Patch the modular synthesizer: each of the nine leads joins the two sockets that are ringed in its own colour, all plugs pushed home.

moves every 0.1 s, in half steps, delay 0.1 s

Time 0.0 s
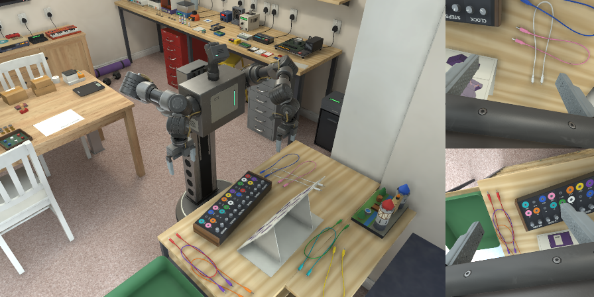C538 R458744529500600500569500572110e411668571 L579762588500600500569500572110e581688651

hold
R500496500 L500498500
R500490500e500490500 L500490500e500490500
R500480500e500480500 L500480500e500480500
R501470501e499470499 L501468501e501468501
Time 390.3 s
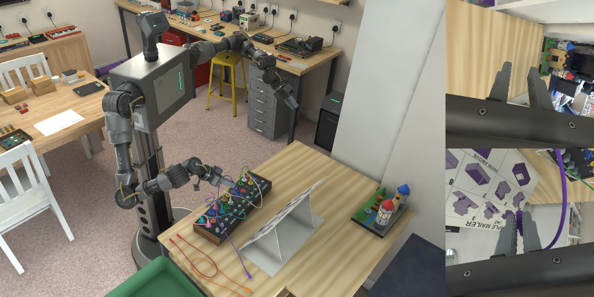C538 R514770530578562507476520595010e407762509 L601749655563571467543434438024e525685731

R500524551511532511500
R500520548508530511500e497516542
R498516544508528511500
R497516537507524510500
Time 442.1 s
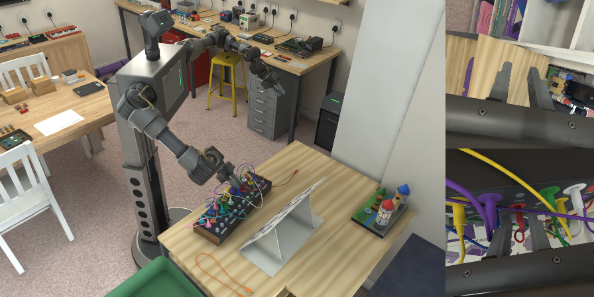C538 R521807566571564471538501593024e477738513 L588749693568571481554434449024e498685751

R459424524494476503500
R490426510487462504500
R516434493480450508500
R528444475473444510500
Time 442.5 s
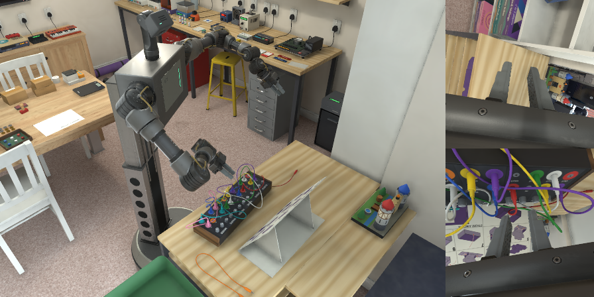C538 R515792569574565482518507598025e473736504 L588749693568570481554433449024e498685751

R527454462467446510500
R523462449463448508500
R519470439460452511500
R520478429457454514500e471476447
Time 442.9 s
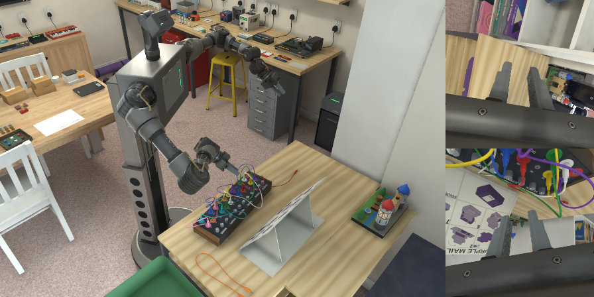C538 R520782560574568495478531593025e471727491 L588749693568571481554434449024e498685751

R518488421456456515500e485462453
R520488415456458515500e502434451
R518494410457458520500
R515496407459460521500
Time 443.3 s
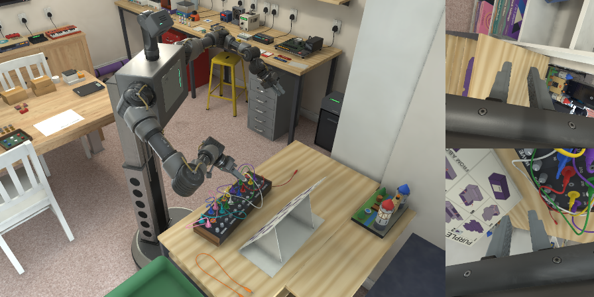C538 R524779544567574495448552567025e469716480 L588749693568571481554434449024e498685751

R512498407462462521500
R509500418469468520500
R508500431474472517500
R506502452483480511500
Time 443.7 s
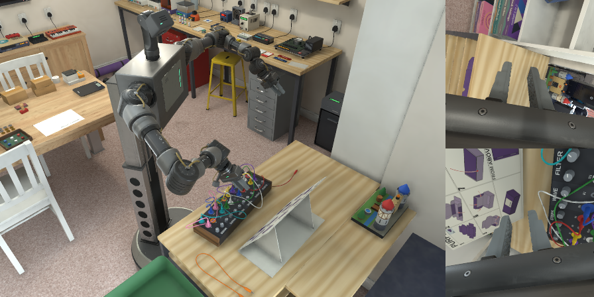C538 R527779526558581491426556536025e465706472 L588749693568571481554433449024e498685751

R503502469490488507500
R502500484496494504500
hold
hold
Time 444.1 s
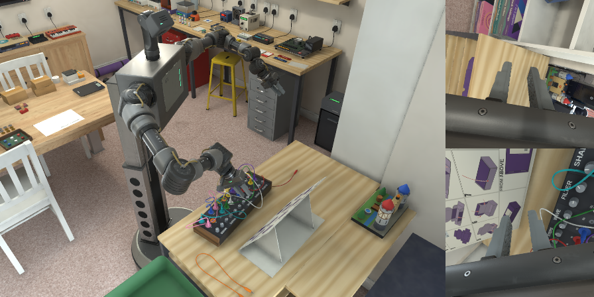C538 R528779520554583491420555526025e463704471 L588749693568571481554434449024e498685751

hold
B500500495
B500500481
R499500499 L500500497 B500500463
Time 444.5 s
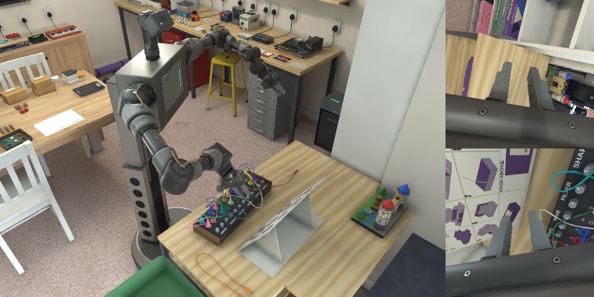C538 R526779518554583489421555528025e460704470 L590749690568571479553433448024e501685750

L501498493 B500500452
R497502494 B500500455
R499500496500500500500 B500500470
R500498503 L499500504 B500500489
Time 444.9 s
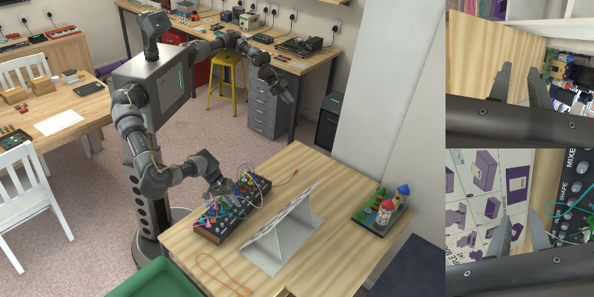C538 R512780503552583483425555538025e441704465 L598748665565571471546434441024e518685737

L497502511
hold
hold
hold
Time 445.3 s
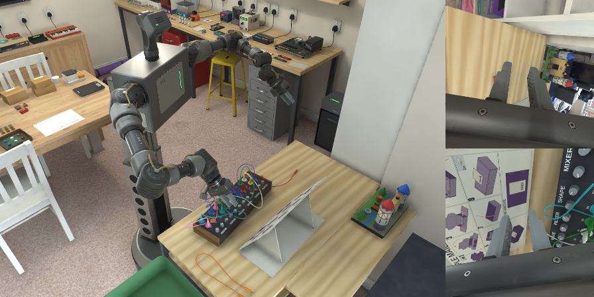C538 R513779505552583482425555537025e442704465 L598749667565571471546433441024e518685737

L500498494
hold
hold
hold
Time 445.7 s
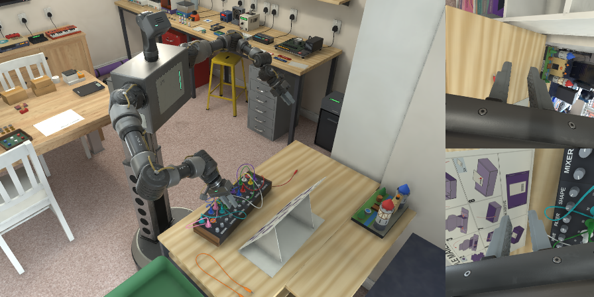C538 R512779504552583483425555538025e442704465 L598749667565571471546434441024e518685737

hold
R500500483497494503500
R500500463493486504500
R499498442489474506500
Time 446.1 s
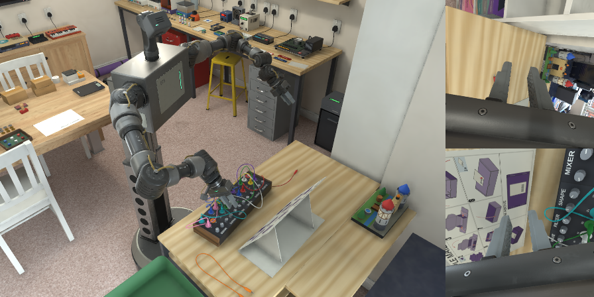C538 R513779501552584483423554533025e440703464 L598749667565571471546434441024e518685737

R493500428484464507500
R489504412480454508500
R487510401476448507500
R489520392470444504500e438482480
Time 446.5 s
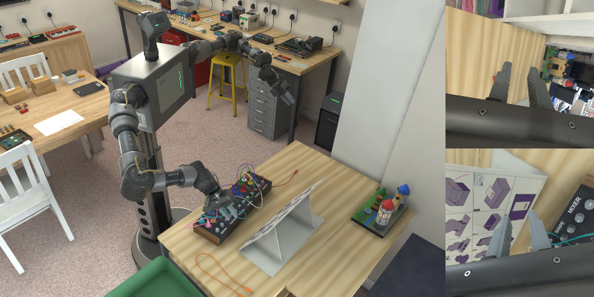C538 R511780483551585487414552500025e426699458 L598749667565571471546433441024e518685737

R494534391466444503500
R502546388460446503500
R511558388456448501500
R521568393450454501500
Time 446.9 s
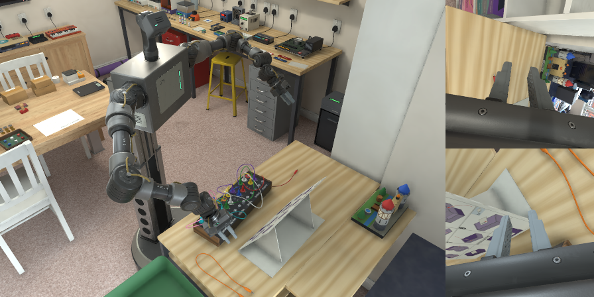C538 R511789460555582485423544454025e420699457 L598749667565571471546434441024e518685737

R528578397446460502500
R530582414449468505500
R530578431452474505500e565552537
R527570454459480507500
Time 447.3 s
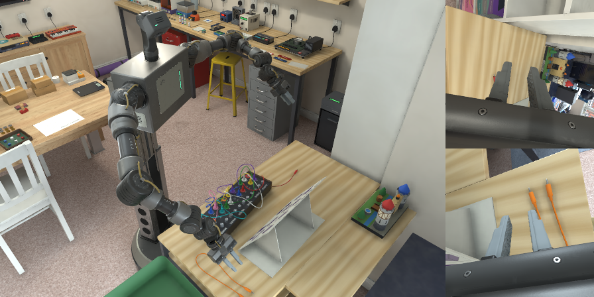C538 R517806441558576471437519424025e430709462 L598749667565571471546434441024e518685737

R523560472466488505500
R516548485473492504500
R510534493482494504500
R506518497490498501500
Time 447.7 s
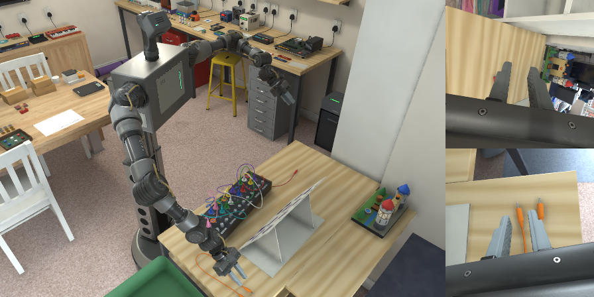C538 R521816436558571461443501418025e439718470 L598749667565571471546434441024e518685737

hold
hold
hold
hold
R506510500
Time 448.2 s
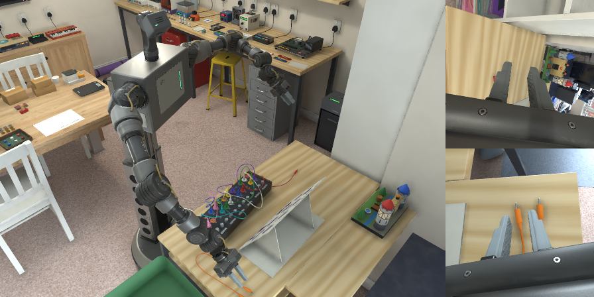C538 R521816436558571460443500418025e439719471 L598749667565571471546434441024e518685737

R511518497
R517528494
R520532494
R516532496
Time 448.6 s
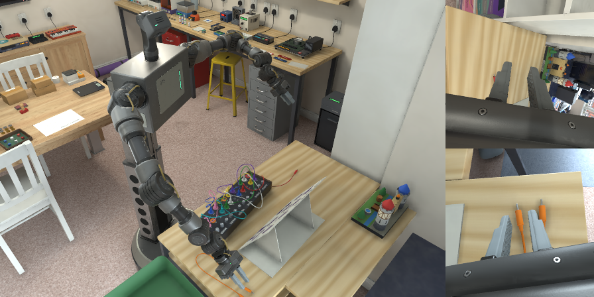C538 R524822435558571460443500418025e444725477 L598749667565571471546434441024e518685737

R509526497
R503522500
R500518500500500500475
R500510500
